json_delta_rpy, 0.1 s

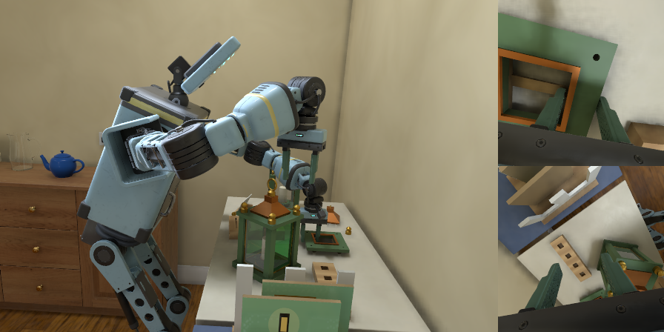R 476 -399 389, 0 0 -100, -93 36 -1, 56. L 594 34 26, 0 0 -100, -100 -1 0, 44. Base. Camera 363 -1275 622, -1 97 -24, 100 3 5

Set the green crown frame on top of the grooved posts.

{"left": {"grip": 0.26}}
